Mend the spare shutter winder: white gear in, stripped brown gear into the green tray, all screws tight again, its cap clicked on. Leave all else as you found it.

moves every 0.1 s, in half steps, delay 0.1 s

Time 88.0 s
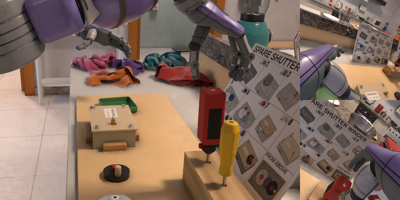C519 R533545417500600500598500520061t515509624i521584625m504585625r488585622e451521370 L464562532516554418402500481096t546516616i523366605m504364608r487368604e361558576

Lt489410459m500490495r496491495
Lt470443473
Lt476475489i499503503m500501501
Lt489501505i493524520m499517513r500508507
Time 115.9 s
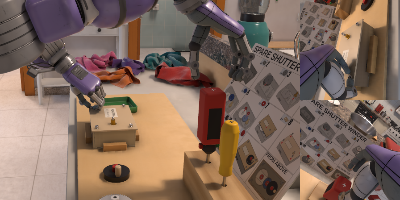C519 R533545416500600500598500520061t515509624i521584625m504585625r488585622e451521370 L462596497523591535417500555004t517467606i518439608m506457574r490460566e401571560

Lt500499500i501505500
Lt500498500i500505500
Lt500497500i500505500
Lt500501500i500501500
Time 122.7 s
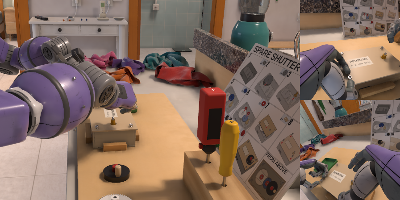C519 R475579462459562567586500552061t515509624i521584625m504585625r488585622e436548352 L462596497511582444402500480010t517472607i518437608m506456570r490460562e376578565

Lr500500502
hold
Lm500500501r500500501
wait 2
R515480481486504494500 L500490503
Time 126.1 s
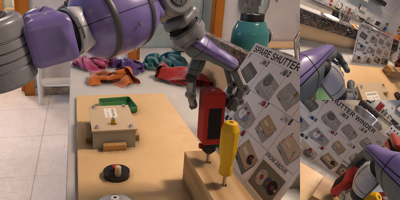C519 R532561417501600500598499519056t515511624i521582625m504583625r488583622e450527367 L464563532516554417402500481011t517471606i518435608m506457574r490460566e361559576

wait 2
Rt500503500i500497500m500498500r500497500
Rt500505500i500495500m500495500r500495500
Ri500495500r500495500
Rt500505500i500495500m500495500r500495500
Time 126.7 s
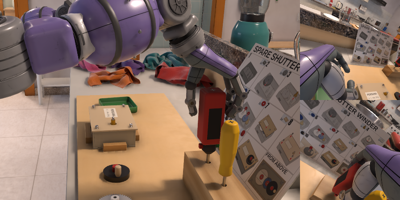C519 R532563417501600500598499519052t515513624i521580625m504581625r488580622e450529366 L464563532516554417402500481011t517471606i518435608m506457574r490460566e361559576

Ri500495500m500495500r500495500
Rt499504500i500495500r500495500
Ri500495500m500496500r500495500
Rt500503500i500495500m500496500r500495500
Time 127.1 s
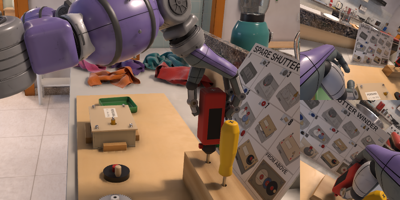C519 R532563417501600500598499519042t515518624i521574625m504575625r488574622e450529366 L464563532516554417402500481011t517471606i518435608m506457574r490460566e361559576

Rt500499500i501500500m500495500r500499500
Rt500501500i500499500m500501500r500499500
Rt501517497i500490498m500497499r500497499
Rt503533491i499481495m500493498r500495499
Rt504543484i499475492m501487496r500493498
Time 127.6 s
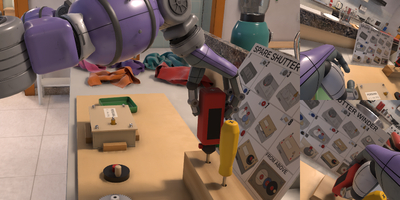C519 R532563417501600500598499519038t515519624i521572626m504573625r488572622e450529366 L464563532516554417402500481011t517471606i518435608m506457574r490460566e361559576

hold
Rt504542484i499473491m501486496
hold
Rt503542483
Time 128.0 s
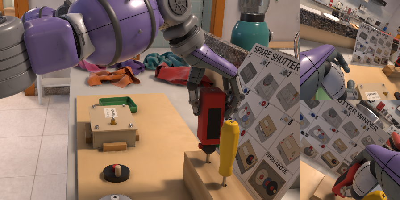C519 R532563417501600500598499519036t516521624i520571625m504571625r487571621e450529366 L464563532516554417402500481011t517471606i518435608m506457574r490460566e361559576

Li500499500
Lt500505506i499492504m500499505r500500501
Lt500523515i498472508m499489522r499498515
Lt499546512i501454506m497454540r497475542
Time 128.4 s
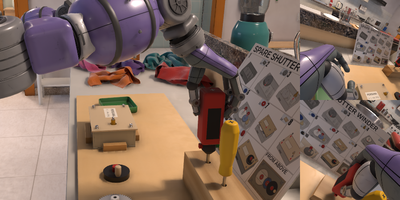C519 R532563417501600500598499519036t516521624i520571625m504571625r487571621e450529366 L464563532516554417402500481016t517474610i517431611m506456577r490460567e361559576

Lt498554498i504448496m498423531r496439547
Lt495542488i502463491m499424511r497413522
Lt497523486i503480491m500452493r500431498
Rt501542483i501473491 Lt500508493
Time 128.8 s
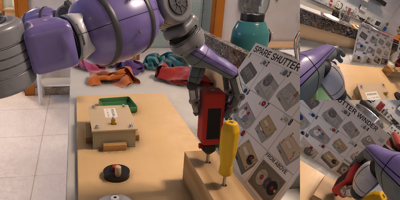C519 R532563417501600500598499519036t516521624i519571625m504571625r487571621e450529366 L464563532516554417402500481096t514531612i519374610m504379613r486390614e361559576

Lt502504496r501489494
R500496500 Lt501498502i501503503m500503503r500502503
R500472500 Lt500489508i500509508m500509508r500509508
R500440500e505466509 Lt500488509i500512510m500512510r500513510
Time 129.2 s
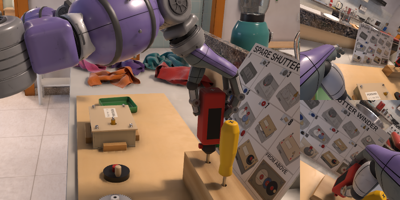C519 R532563417500600500598500519036t515521624i522571626m504571625r487571622e450528366 L464563532516554417402500481096t515535609i521372608m504371610r487371607e361559576

R500418500 Lt500489507i500513509m500512509r500513509
R497414503 Lt500494504i500514509m500513508r500513508
R486424518 Lt500496502i500513507m500513507r500512506
R471436537500502500500 Lt500497502i500511506m500512505r500512504
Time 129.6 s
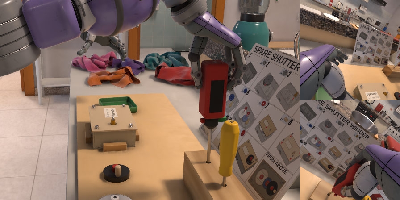C519 R532547417501600500598499519036t515520624i522571626m504571625r487571622e450522368 L464563532516554417402500481096t515522617i521388620m504387622r487388619e361559576

R452464560 Lt500497502i500512504m500512503r500511502
R437486576 L503498494t500494503i500510502m500510501
R432498583500500503500 L518492457500502500500t500492504m500505500r500505500
R429500586501502504500 L534482418500506500500t500490504m500503500r500503500
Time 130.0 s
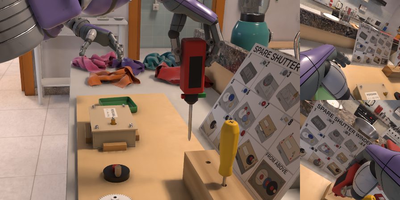C519 R521541430501600500598499518036t515520624i522571626m504571625r487571622e451517371 L465562531516554417402500481096t515517621i521402626m504401625r487400622e361559576

R431500584 L542478400500506500500t500489503
R432500583 L542476397500506500500t500498500i500502500
R432498583 L540476399500506500500t500483503i500510501m500506500
R428498587501502501500 L541478396499506499500t500496501i500501500m500501500
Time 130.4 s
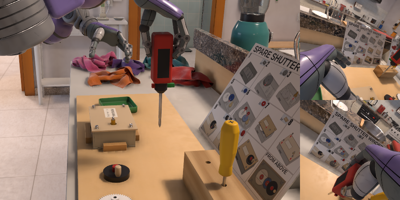C519 R506541448499600500599501517036t515520624i522571626m504571625r487571622e453515376 L474558510512554417401499486089t515507624i521404625m504403626r487403622e377563574

R428500587 L534484404499504499500i500497500m500499500
R432500583e513476559 L527490416500502500500t500504499
R431498584501500501500 L519494423
R434498579501502501500 L515496433
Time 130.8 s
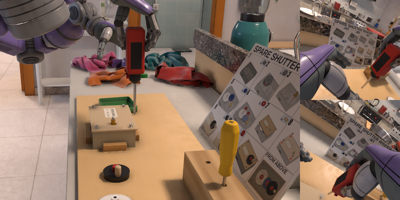C519 R489541469499600501599501516036t515520624i522571626m504571625r487571622e457510391 L481555489509554416401499489085t515503625i521403626m504403626r487403622e399568563

R458500549 L506498459
hold
R500498500
L500500500
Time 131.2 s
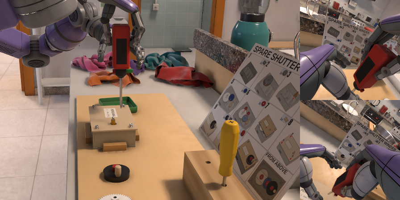C519 R483542475498600501599501515036t515520624i522571626m505571625r487571622e457509396 L482555483509554416401499488085t515503625i521403626m504403626r487403622e402569561

L500504497
L501516483501496499500
L499530466500492497500
L499532460
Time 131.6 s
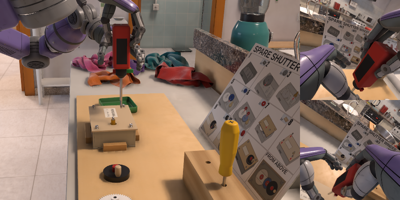C519 R483542475498600501599502515036t515520624i522571626m505571625r487571622e457509396 L482557481511554417401500486085t515503625i521403626m504403626r487403622e403570560

L498526464
Rt504543483i498474491m500486495r501493499 L488514478
L478506488
L475500496
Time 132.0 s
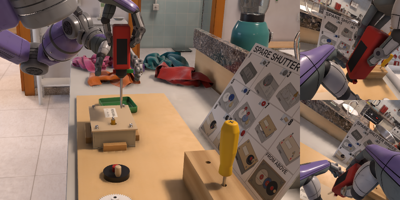C519 R484542475498600501599502515036t515520624i522571626m504571625r488571622e457509396 L481562475513554417401501485085t515503625i521403626m504403626r487403622e403575556

L476500497
L485500498
L496500498i500504501
L511500501500500500500i500504501
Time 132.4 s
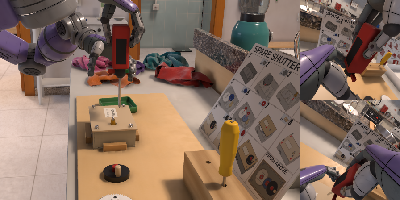C519 R483542475498600501599502515036t515520624i522571626m504571625r488571622e457509396 L477562474513554417401501485087t515503625i521401625m504403626r487403622e401576557

L524498505i500505501
L522488521
L511478536i500500499
L501472545
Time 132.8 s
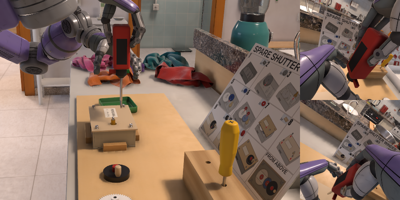C519 R484542475498600501599502515036t515520624i522571626m504571625r488571622e457509396 L481560477513554417401500485084t515503625i521405626m504403626r487403622e402575557

L496470544i500498500
L497482527
Li500499500
hold
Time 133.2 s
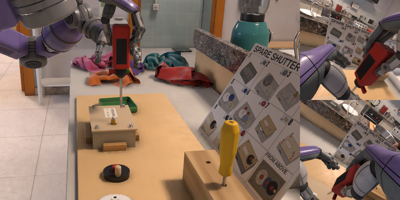C519 R483542475498600501599502515036t515520624i522571626m504571625r488571622e457509396 L480555484513554417401501485085t515503625i521403626m504403626r487403622e400571561

hold
R521506478497510500500 L488506538
R542516460496518501500 L476512575500498500500
R540524461497516503500 L468514593
R525522477497510503500 L469512590500498500500
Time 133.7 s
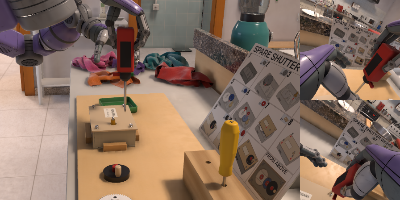C519 R488543471498600500600502508036t516520624i522571626m504571625r488571622e457510394 L478557492514554417401501484085t515503625i521403625m504403626r487403622e393569566

R510514491 L472512588500498500500e420460540
R503504497 L473514592500498500500e419456536
L471514591500498500500e426460526
L470514592501498501500
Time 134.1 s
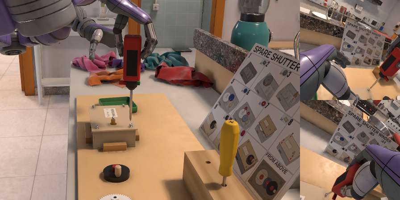C519 R491547468496600499600504504036t516520624i522571626m504571625r488571622e458512393 L472559511515554417402501482085t515503625i521403625m504403626r487403622e375562574

L470514592501498501500
L475512582500498500500
L483508553
hold
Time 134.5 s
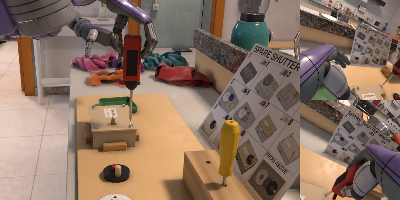C519 R491547468497600499600503504036t516520624i522571626m504571625r488571622e458512393 L466562530517554418402501480085t515503625i521403625m504403626r487403622e361554578

L499500501
hold
hold
hold
hold
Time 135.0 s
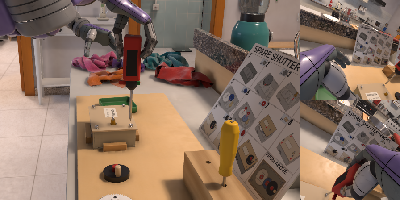C519 R491547468497600499600503504036t516520624i522571626m504571625r488571622e458512393 L465562532517554418402501481085t515503625i521403625m504403626r487403622e360554578

R501502499
R503506500
R503508500t502543482r501492498
R500506500
R500508500
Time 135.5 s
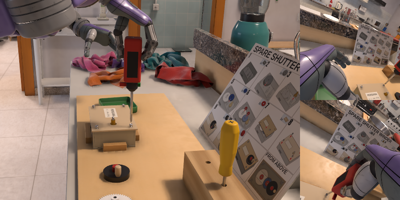C519 R492548468497600499600504504036t516520624i522571626m504571625r488571622e458513393 L465562532517554418402501481085t515503625i521403625m504403626r487403622e360554578

R500512500
R500514500
R499514499
R499516499
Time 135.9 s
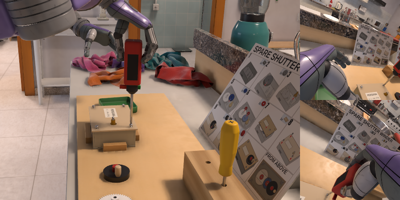C519 R492550468497600499600503504036t515520624i522571626m504571625r488571622e458514393 L465562532517554418402501481085t515503625i521403625m504403626r487403622e360554578

hold
hold
hold
hold
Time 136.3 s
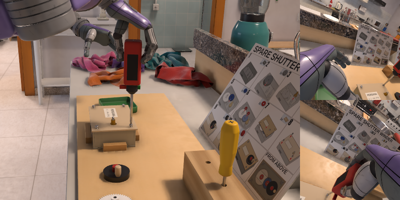C519 R491550468497600500600503504036t515520624i522571625m504571625r488571622e458514393 L464562532517554418402501481085t515503625i521403625m504403626r487403622e360554578

hold
hold
hold
hold
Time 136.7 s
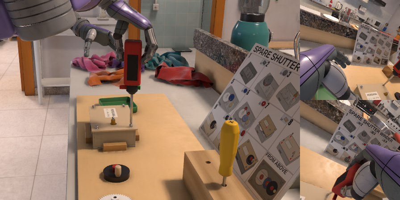C519 R491550468497600499600503504036t515520624i522570625m504571625r488571622e458514393 L464562532517554418402501481085t515503625i521403625m504403626r487403622e360554578

hold
hold
hold
hold
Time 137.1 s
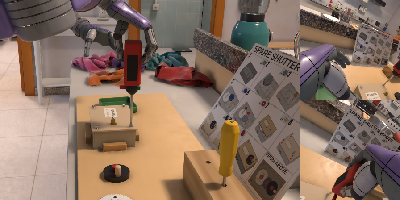C519 R491550468497600499600503504036t515520624i522570625m504571625r488571622e458514393 L464562532517554418402501481085t515503625i521403625m504403626r487403622e360554578

R499504499
R499496499
R500490500
R500484500
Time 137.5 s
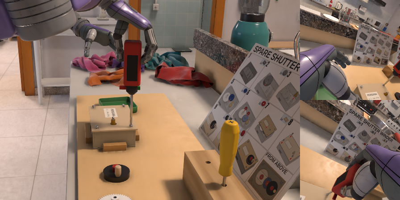C519 R491550468496600499600504504036t515520624i522571626m504571625r488571622e458513393 L465562532517554418402501481085t515503625i521403625m504403626r487403622e360554578

R500486500
R500492500
hold
hold
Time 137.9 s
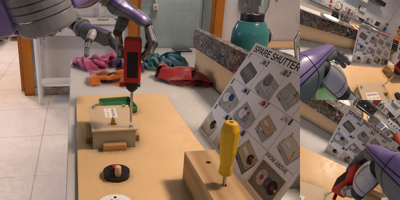C519 R491548468497600499600504504036t515520624i522571626m504571625r488571622e458513393 L465562532517554418402501481085t515503625i521403625m504403626r487403622e360554578

R494484527500498500500
R489474556501494499500
R480480585501488499500
R478492601500486500500
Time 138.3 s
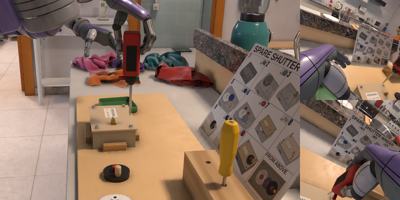C519 R490545475497600499600503507036t515520624i522571626m504571625r488571622e458511398 L465562532517554418402501481085t515503625i521403625m504403626r487403622e360554578

R478498609500484500500
R478500604499486499500
R480508588500488497500
R485512567501490499500
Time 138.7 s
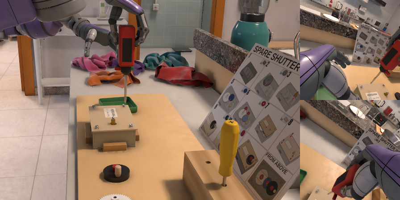C519 R485545499497600498598503519036t515520624i522571626m504571625r488571622e457510420 L465562532517554418402501481085t515503625i521403625m504403626r487403622e360554578

R493510534
R498502510
hold
hold
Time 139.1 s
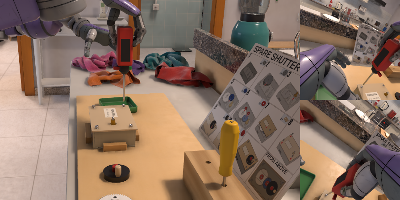C519 R484547504497600499598503521036t515520624i522571626m504571625r488571622e457510424 L465562532517554418402501481085t515503625i521403625m504403626r487403622e360554578

R499504499
R500510500
R500514500
R500514500
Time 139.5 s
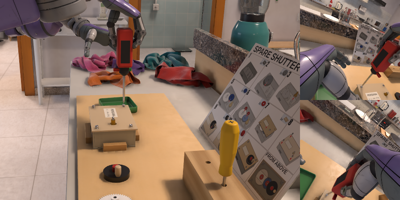C519 R484549504497600499598503521036t515520624i522571626m504571625r488571622e457511424 L465562532517554418402501481085t515503625i521403625m504403626r487403622e360554578

R499514499
R499514499
R501516499
hold
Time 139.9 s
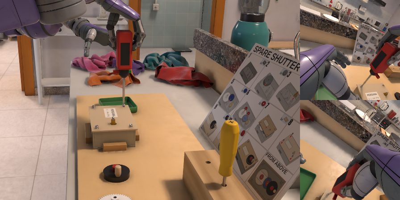C519 R483550504498600500598502521036t515520624i522570625m504571625r488571622e457512424 L464562532517554418402501481085t515503625i521403625m504403626r487403622e360554578

hold
hold
hold
hold
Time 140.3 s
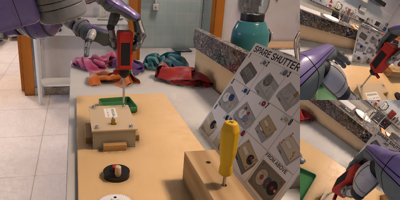C519 R484550504498600499598502521036t515520624i522570625m504571625r488571622e457512424 L464562532517554418402501481085t515503625i521403625m504403626r487403622e360554578

hold
hold
hold
hold
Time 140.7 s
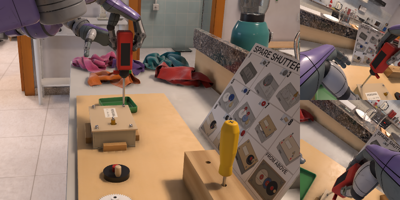C519 R484550504498600499598502521036t515520624i522570625m504571625r488571622e457512424 L464562532517554418402501481085t515503625i521403625m504403626r487403622e360554578

hold
hold
hold
hold
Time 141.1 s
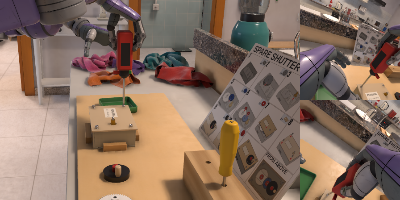C519 R484550504498600499598502521036t515520624i522570625m504571625r488571622e457512424 L464562532517554418402501481085t515503625i521403625m504403626r487403622e360554578

R500510500
R500504500
R500496500
R500488500
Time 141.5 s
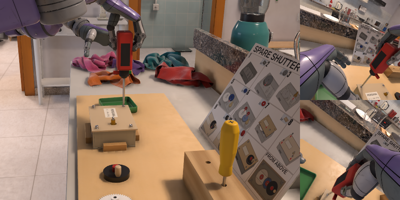C519 R484550504497600499598503521036t515520624i522570626m504571625r488571622e457512424 L465562532517554418402501481085t515503625i521403625m504403626r487403622e360554578

R499482499
R499486499
hold
hold
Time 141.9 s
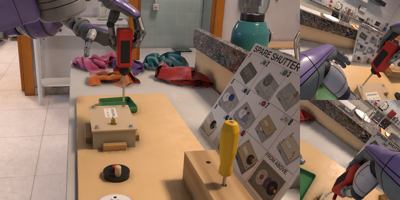C519 R483548504497600499598503521036t515520624i522571626m504571625r488571622e457511424 L465562532517554418402501481085t515503625i521403625m504403626r487403622e360554578

R478484496
R451474490
R424478485
R413494482
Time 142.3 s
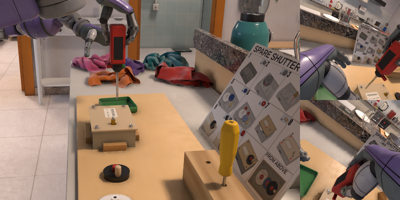C519 R477545502498600499598502521036t515520624i522571626m504571625r488571622e457509423 L465562532517554418402501481085t515503625i521403625m504403626r487403622e360554578

R424506485e495480488
R444514489e492474491
R469510493e495482494
Re497492497
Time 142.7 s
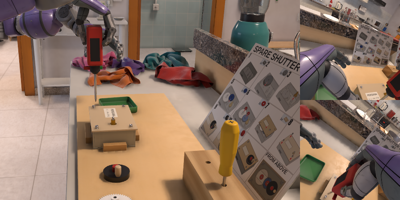C519 R462547499498600499598502521036t515520624i522570626m504571625r488571622e456505421 L465562532517554417402501481085t515503625i521403625m504403626r487403622e360554578

hold
R500500500
hold
R499504501
R500508503
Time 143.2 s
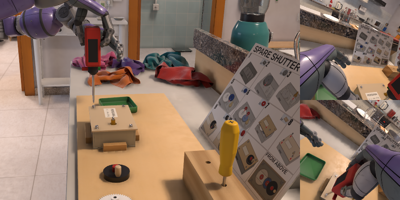C519 R462547499497600499598503521036t515520624i522571626m504571625r488571622e455504420 L465562532517554418402501481085t515503625i521403625m504403626r487403622e360554578

R500512503
R499514501
R500516500
R500514500
